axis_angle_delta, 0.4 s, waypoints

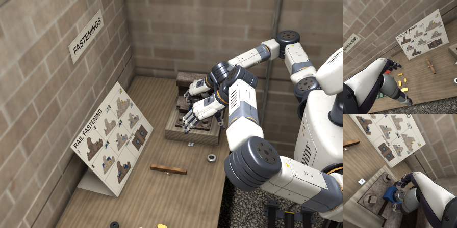R 471 -449 181, -3 -23 -97, 99 -10 0, 54, tips 15 12 124, 24 81 125, 6 81 125, -10 40 66, -21 39 59. L 446 -69 399, 0 0 -100, -100 0 0, 96, tips 15 12 123, 21 -106 124, 4 -106 125, -13 -107 122, -28 -104 102. Base. Camera 458 796 1223, 8 -74 -66, -100 -6 -6

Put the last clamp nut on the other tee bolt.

right position: -3.2 9.4 -3.7; rotation: 0.59 0.07 0.80 29.6; gripper: 5.4; thumb: 0.0 0.0 0.0; index: 0.0 0.0 0.0; middle: 0.0 0.0 0.0; ring: 0.0 0.0 0.0; little: 0.0 0.0 -0.1
left position: 0.0 0.0 0.0
base: 0.0 0.0 0.0
